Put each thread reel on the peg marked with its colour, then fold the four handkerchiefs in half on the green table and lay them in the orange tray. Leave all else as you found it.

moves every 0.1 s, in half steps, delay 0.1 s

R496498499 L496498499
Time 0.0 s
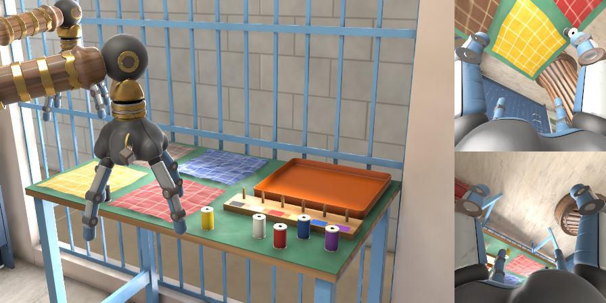C520 R455612472500600500422500563195t500390679i609500679m500609679r391500679e355549444 L384605638500600500578500437195t500610679i610500679m500390679r390500679e317541559

hold
L496498501
R498498501 B500499500
L496498501
L494498500 B501498500
L492498500 B501498500
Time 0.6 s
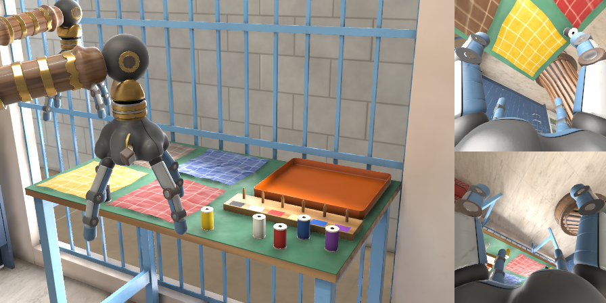C520 R456612471500600500422500563195t500390679i609500679m500609679r391500679e355549444 L384605638500600500578500437195t500610679i610500679m500390679r390500679e318541558

L492500502 B501497501
L492500502 B501497501
L490498503 B501497500
L490498501 B501496500
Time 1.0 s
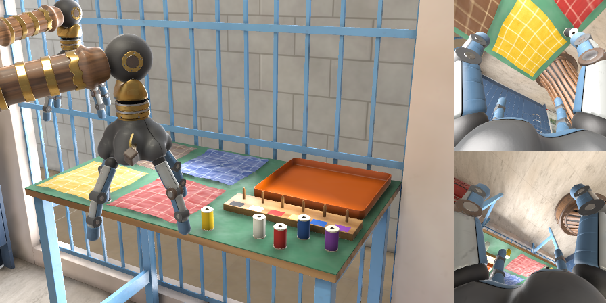C520 R457612471500600500422500563195t500390679i609500679m500609679r391500679e357549444 L385605638500600500578500437195t500610679i610500679m500390679r390500679e318542558

L490498501 B501496501
L490498503 B501495501
L488500503 B501495500
L486500504 B501495500
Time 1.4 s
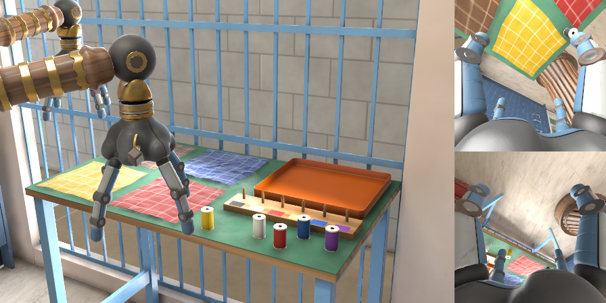C520 R459612471500600500422500563195t500390679i609500679m500609679r391500679e359549443 L384605638500600500578500437195t500610679i610500679m500390679r390500679e319543557

L486498504 B502495501
L486498504 B502494501
L486500504500502500500 B502493501
L485498504 B502493501
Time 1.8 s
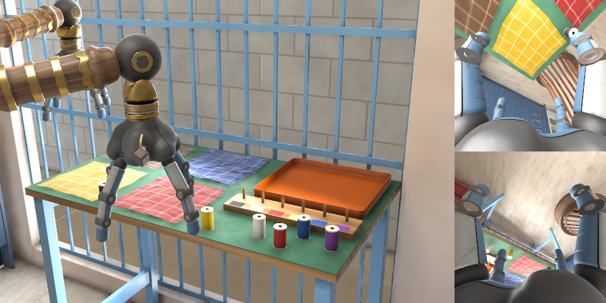C520 R462612470500600500422500562195t500390679i609500679m500609679r391500679e362549442 L384605638500600500578500437195t500610679i610500679m500390679r390500679e321544556

L485498504 B502493501
L485498504 B502492500
L483498505 B502492501
L481498505 B502492501
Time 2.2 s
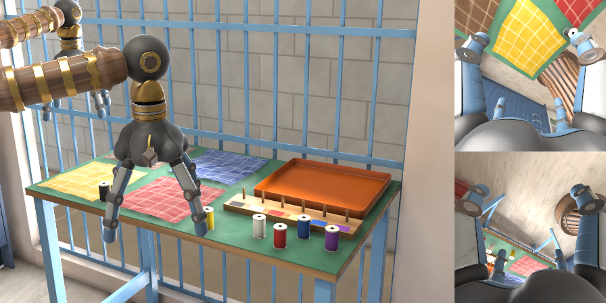C520 R465612469500600500422500562195t500390679i609500679m500609679r391500679e365549441 L385605638500600500578500437195t500610679i610500679m500390679r390500679e323545555

L481500507 B502491501
L481500507 B503491501
L483498505 B503491501
L481498505 B503490501
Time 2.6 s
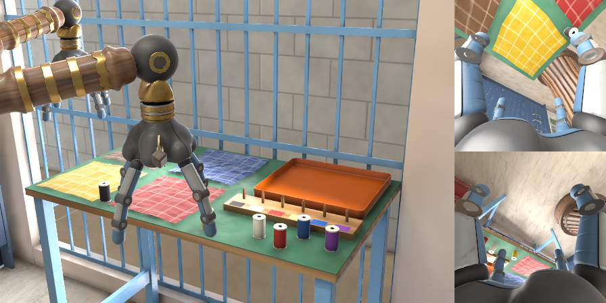C520 R469612468500600500421500562195t500390679i609500679m500609679r391500679e369549439 L384605638500600500578500437195t500610679i610500679m500390679r390500679e325546553

L479500506500502500500 B503489501
L479500506 B503489501
L479498506 B503490501
L477498508 B503489502
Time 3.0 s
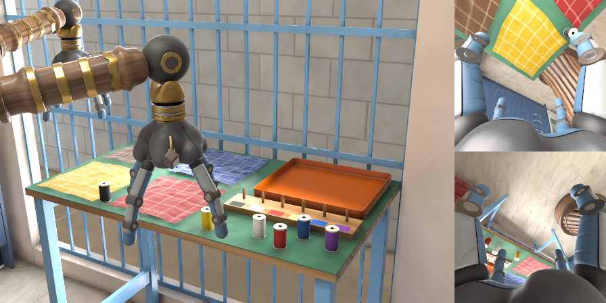C520 R474612467500600500421500562195t500390679i609500679m500609679r391500679e374549438 L385605638500600500578500437195t500610679i610500679m500390679r390500679e327548552

L475498509 B503489502
L477500508 B503488501
L477500506 B503488501
L475498507 B503488501
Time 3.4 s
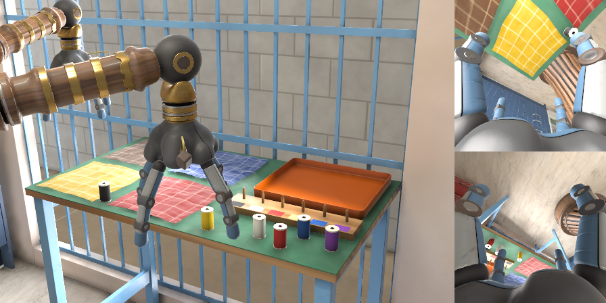C520 R480612465500600500421500561195t500390679i609500679m500609679r391500679e380549436 L384605638500600500578500437195t500610679i610500679m500390679r390500679e330550550

L475498509500502500500 B503488502
L475500509 B504487502
L474498509 B504487501
L475498507 B504487501
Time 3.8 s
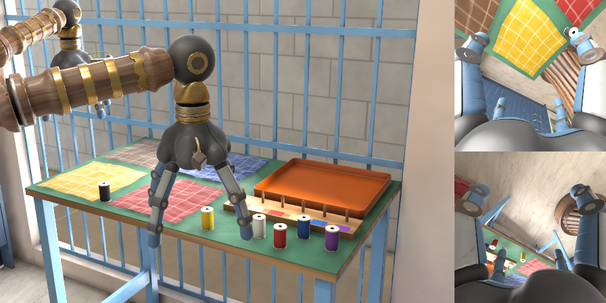C520 R485612464500600500421500561195t500390679i609500679m500609679r391500679e385549434 L384605638500600500578500437195t500610679i610500679m500390679r390500679e334551549

L475500507 B504486502
L474500509 B504486502
L474498509 B503486501
L471498508500502500500 B503486501
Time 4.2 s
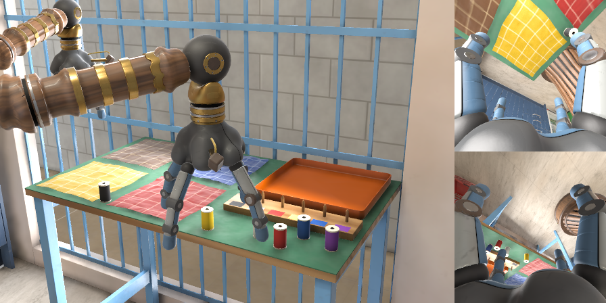C520 R492612462500600500420500561195t500390679i609500679m500609679r391500679e392549432 L385605638500600500578500437195t500610679i610500679m500390679r390500679e337553547

L469498508 B504485502
L472500510 B504485502
L474500511 B504485502
L472498510 B504485502
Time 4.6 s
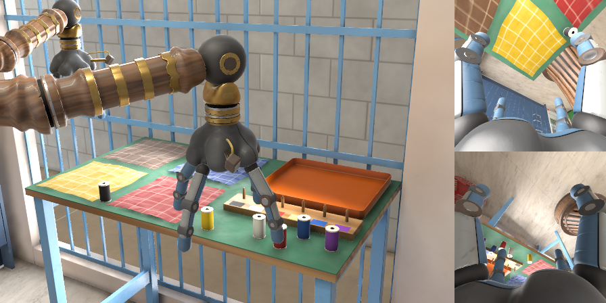C520 R498612461500600500420500560195t500390679i609500679m500609679r391500679e399549430 L384605638500600500578500437195t500610679i610500679m500390679r390500679e341555546

L470498510 B505485502
L470500510500502500500 B505485501
L470500510 B504485501
L470498510 B504484502
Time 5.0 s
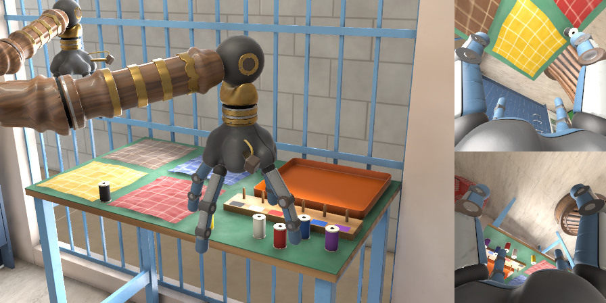C520 R505612459500600500420500560195t500390679i609500679m500609679r391500679e406549428 L384605638500600500577500437195t500610679i610500679m500390679r390500679e345557544

L469498508 B504484502
L469500508 B504484502
L470500510 B505484502
L470500512500502500500 B505484502
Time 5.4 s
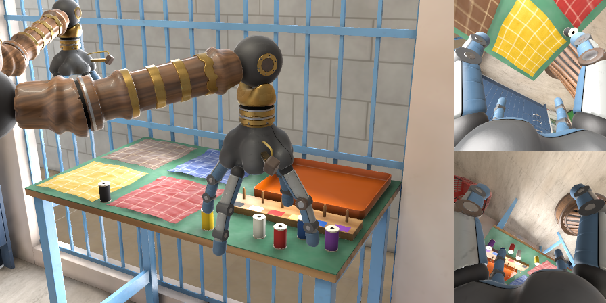C520 R512612458500600500419500559195t500390679i609500679m500609679r391500679e413549426 L384605638500600500578500437195t500610679i610500679m500390679r390500679e350559543

L470500512 B504484502
L468498511 B504483502
L467498509 B505483502
L469500508 B505484502
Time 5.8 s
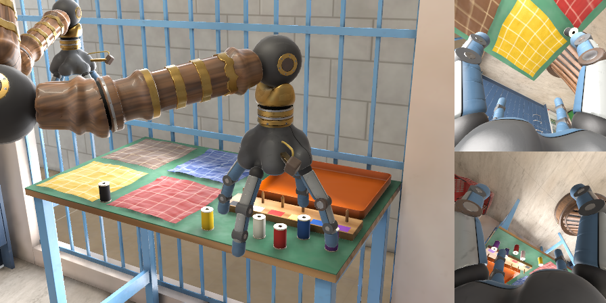C520 R521612456500600500419500559195t500390679i609500679m500609679r391500679e421549423 L384605638500600500578500437195t500610679i610500679m500390679r390500679e354560542

L470500510 B504484502
L468498513500502500500 B504483502
L468498511 B505483502
L468500511 B505483502
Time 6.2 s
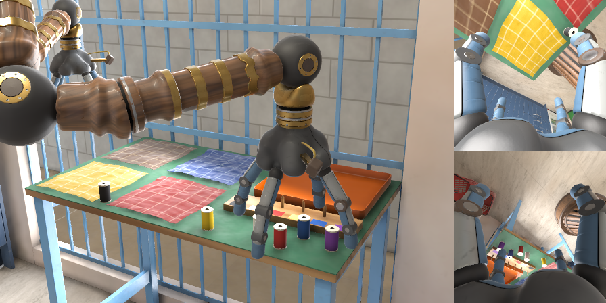C520 R528612454500600500419500558195t500390679i609500679m500609679r391500679e429549421 L384605638500600500577500437195t500610679i610500679m500390679r390500679e359562541

L468500511 B505483502
L468500511 B505483502
L468500511 B505484502
L468498511500502500500 B504484502
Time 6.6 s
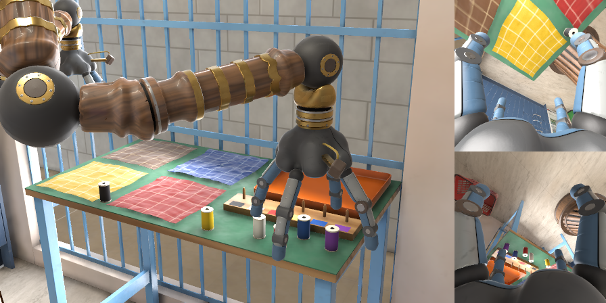C520 R536612453500600500418500558195t500390679i609500679m500609679r391500679e437549419 L384605638500600500578500437195t500610679i610500679m500390679r390500679e364563540

L468498511 B504483502
L468500511 B505483502
L470500510 B505484501
L470500510 B504484501
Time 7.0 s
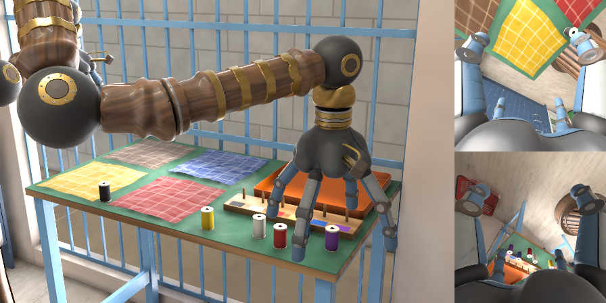C520 R543612451500600500418500557195t500390679i609500679m500609679r391500679e445549417 L384605638500600500577500437195t500610679i610500679m500390679r390500679e369565540

L468498511500502500500 B504483502
L468498511 B505483503
L470500510 B505484502
L470500510 B504484501
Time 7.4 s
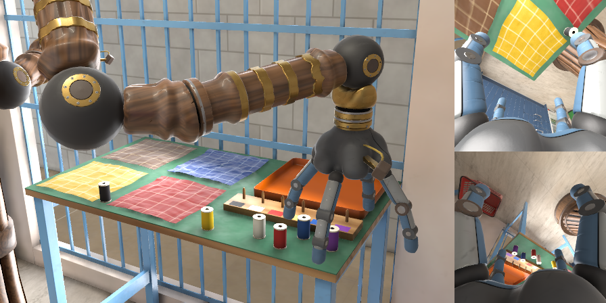C520 R550612450500600500418500557195t500390679i609500679m500609679r391500679e453549415 L384605638500600500577500437195t500610679i610500679m500390679r390500679e374566540

L470500510 B504484502
L469500508 B505484502
L470500510500502500500 B505484502
L470498512e483508515 B504484502
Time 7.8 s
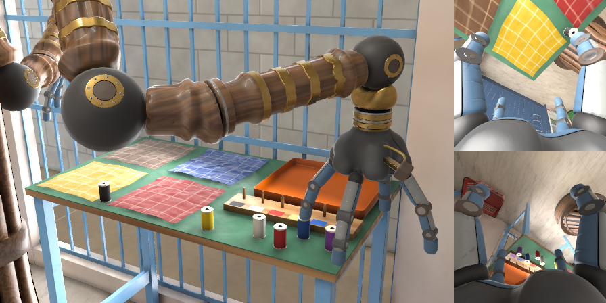C520 R558612448500600500417500556195t500390679i609500679m500609679r391500679e460549413 L385605638500600500577500436195t500610679i610500679m500390679r390500679e379567540

L470498510e483508513 B504484502
L469500508 B504485502
L471500508 B504485502
L472500510 B504485501
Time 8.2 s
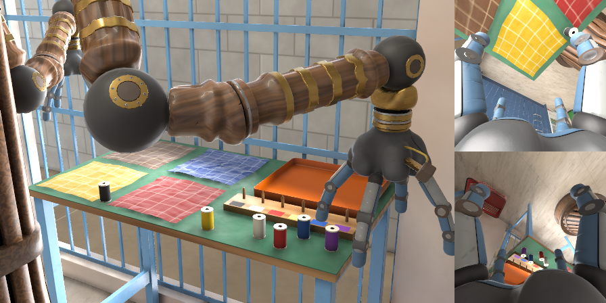C520 R565612447500600500417500556195t500390679i609500679m500609679r391500679e467549411 L384605638500600500577500437195t500610679i610500679m500390679r390500679e382569540

L472498510500502500500 B505485501
L472498510 B505485502
L472500512e501500510 B504485502
L472500510e506498509 B503486502
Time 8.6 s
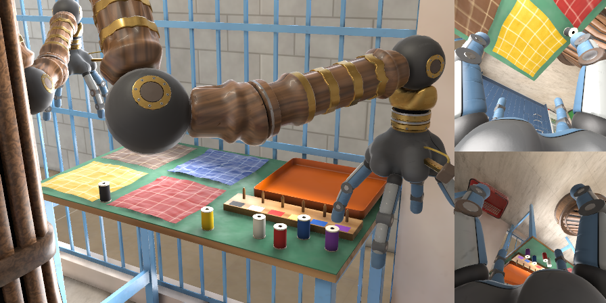C520 R572612446500600500417500555195t500390679i609500679m500609679r391500679e475548409 L385605639500600500577500436195t500610679i610500679m500390679r390500679e387569541

L473500507e505500509 B504486502
L471500508e503500510 B504486501
L474500509e503500510 B504486501
L475500509500502500500e501500510 B504487502
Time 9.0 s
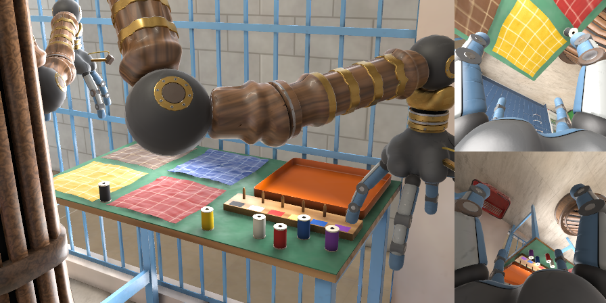C520 R579612445500600500416500555195t500390679i609500679m500609679r391500679e481549408 L385605638500600500577500437195t500610679i610500679m500390679r390500679e394569541

L475498509e501500510 B504487502
L475498509e503498510 B503487501
L475500507e503500510 B503487501
L477500506e500500508 B503488502
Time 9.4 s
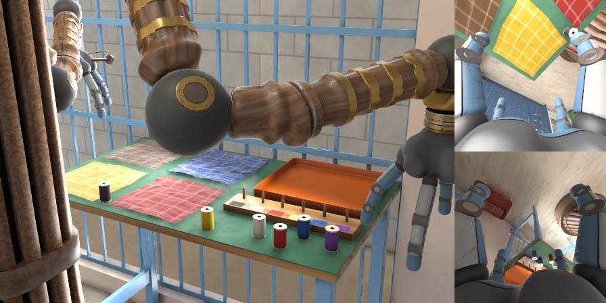C520 R584612444500600500416500555195t500390679i609500679m500609679r391500679e487549406 L385605638500600500577500436195t500610679i610500679m500390679r390500679e400569542

L477500508e501500510 B503488502
L475500509e501500510 B503488501
L477500506e501500510 B504488501
L479500506500502500500e500500508 B504489501
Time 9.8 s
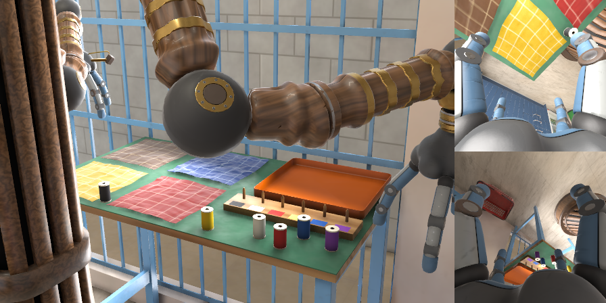C520 R590612443500600500416500554195t500390679i609500679m500609679r391500679e493549405 L385605638500600500577500437195t500610679i610500679m500390679r390500679e405569543

L479500508e500500508 B503489501
L479500508e498500509 B502490501
L479498506e500500508 B503490501
L479498506e500500508 B503490501
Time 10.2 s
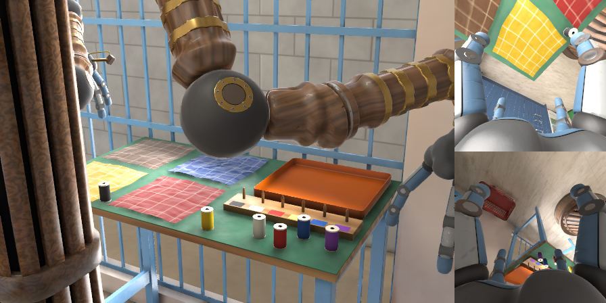C520 R594612442500600500416500554195t500390679i609500679m500609679r391500679e498549404 L385605638500600500577500436195t500610679i610500679m500390679r390500679e409569544

L481500507e500500508 B502490501
L483500507e500500506 B502491502
L481500505e500500506 B503491501
L481500505e500500506 B503491501
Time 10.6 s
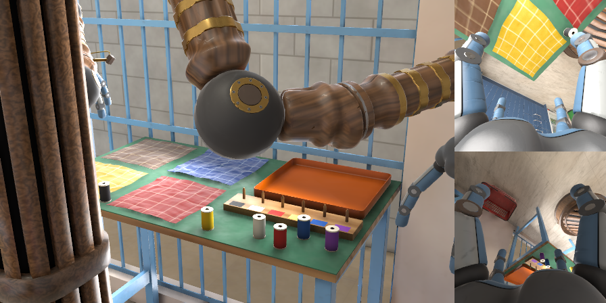C520 R599612442500600500416500554195t500390679i609500679m500609679r391500679e502548403 L385605638500600500577500437195t500610679i610500679m500390679r390500679e412569545

L483500505500502500500e500500506 B502492501
L485498504e500500506 B502493501
L485500504e500500506 B502493501
L485500504e500500506 B502493501
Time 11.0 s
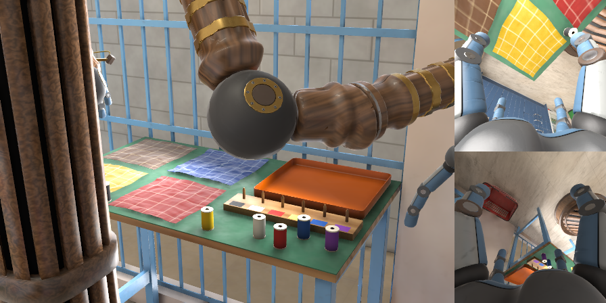C520 R603612441500600500415500553195t500390679i609500679m500609679r391500679e506548402 L385605638500600499577500436195t500610679i610500679m500390679r390500679e415569546

L486500504e499500504 B502493501
L486500504e499500504 B502493500
L486500504e499500504 B501494500
L488500503e499500504 B501495501
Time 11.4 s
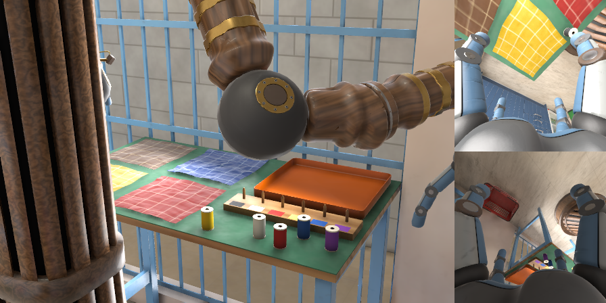C520 R606612440500600500415500553195t500390679i609500679m500609679r391500679e509548401 L385605638500600499577500436195t500610679i610500679m500390679r390500679e417569547

L488500503e499500504 B502495501
L486500504e499500504 B502495501
L488500503e499500502 B501496500
L490498503e501502502 B501496500
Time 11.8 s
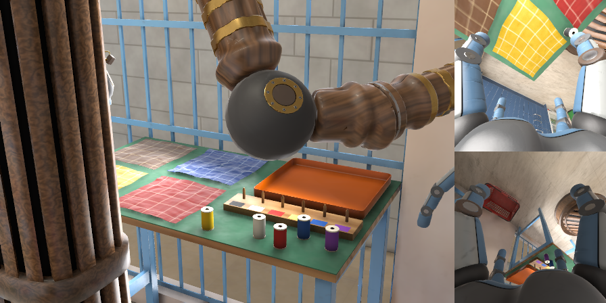C520 R608612441500600500415500553195t500390679i609500679m500609679r391500679e511548401 L385605639500600499577500436195t500610679i610500679m500390679r390500679e419569547

L492498500e501502502 B501496500
L492500500 B501497501
L494500502 B500498501
L492500502 B500498500
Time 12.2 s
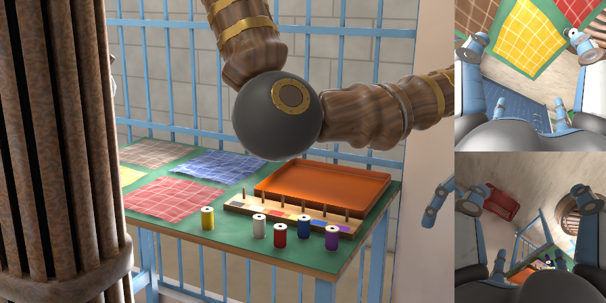C520 R609612440500600500415500553195t500390679i609500679m500609679r391500679e513549401 L385605638500600500577500437195t500610679i610500679m500390679r390500679e420569548

B501498500
L494500500
B500499500
hold
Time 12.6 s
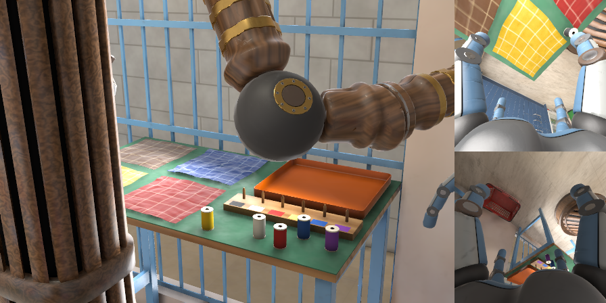C520 R610612440500600500415500553195t500390679i609500679m500609679r391500679e514549401 L385605639500600499577500437195t500610679i610500679m500390679r390500679e420569548

hold
hold
hold
Li499500500m500501500r501500500
R495500505500502500500t500506500i494500500m500494500r506500500 L499502498500504500500t500494500i494500500m500506500r506500500
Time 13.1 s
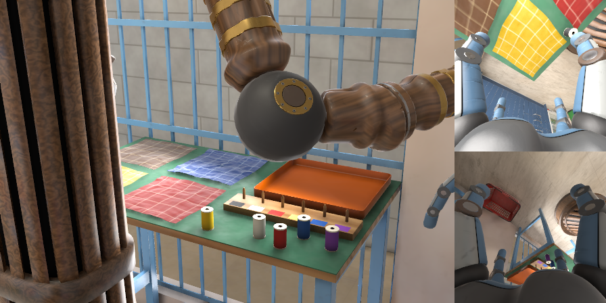C520 R610612440500600500415500553195t500390679i609500679m500609679r391500679e514549400 L385605638500600500577500437195t500610679i610500679m500390679r390500679e420569548

R491500511t500512500i489500500m500489500r511500500 L500504494500508500500t500488500i488500500m500512500r512500500e505500495
R488502516500504500500t500511500i489500500m500489500r511500500 L502504491500512500500t500489500i488500500m500512500r512500500e510498491
R485504521500506500500t500508500i489500500m500489500r511500500 L504506491500516500500t500492500i489500500m500511500r511500500e511496489
R480506526500508500500t500505500i489500500m500489500r511500500 L505508486500520500500t500494500i489500500m500511500r511500500e519494487
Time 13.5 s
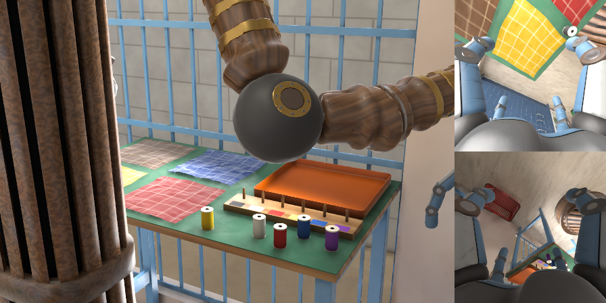C520 R608613443499600500417500555176t500402679i598500679m500598679r402500679e512550402 L386606637500600500572500431175t500598679i597500679m500403679r403500679e421569546

R477506531500508500500t500505500i489500500m500489500r511500500 L506510484499524498500t500495500i489500500m500511500r511500500e527492486
R476506533500508500500t500506500i489500500m500489500r511500500 L506512484500526500500t500494500i489500500m500511500r511500500e529490486
R476506535500508500500t500507500i489500500m500489500r511500500 L506512484500526500500t500493500i489500500m500511500r511500500e529488486
R478506533500510500500t500508500i489500500m500489500r511500500 L508512483498526501500t500492500i489500500m500511500r511500500e530488488
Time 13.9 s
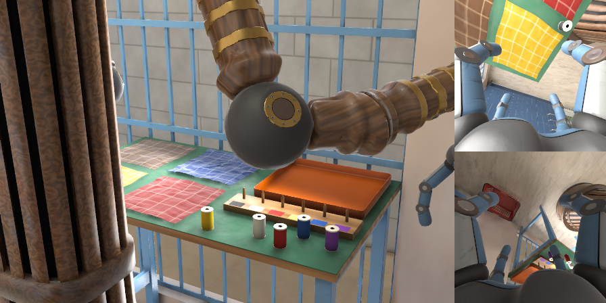C520 R604615450500600500420500560155t500410679i584500679m500584679r416500679e509554406 L388608634500600500558500419154t500590679i583500679m500417679r417500679e428567542

R476508533500510500500t500508500i489500500m500489500r511500500 L506510484498524501500t500491500i489500500m500511500r511500500e532488489
R476508533500508500500t500509500i489500500m500489500r511500500 L506510484500524500500t500491500i488500500m500512500r512500500e532486489
R478506533500508500500t500509500i489500500m500489500r511500500 L508510485500526500500t500491500i488500500m500512500r512500500e532486487
R478506533500508500500t500509500i488500500m500488500r512500500 L506512484500526500500t500491500i488500500m500512500r512500500e527486486
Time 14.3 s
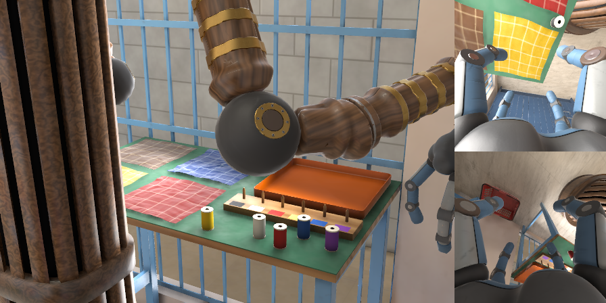C520 R599617458500600500425500566130t500421679i570500679m500570679r430500679e507558411 L390611631500600500541500409128t500579679i569500679m500431679r431500679e435564540

R476506533500508500500t500509500i488500500m500488500r512500500 L506512484500524500500t500491500i488500500m500512500r512500500e514494482
R476506533500510500500t500510500i488500500m500488500r512500500 L506510484500524500500t500489500i488500500m500512500r512500500
R476506533500510500500t500512500i487500500m500487500r513500500 L508512483498526501500t500488500i488500500m500512500r512500500
R477506531500508500500t500512500i487500500m500487500r513500500 L506512484498526501500t500488500i487500500m500513500r513500500
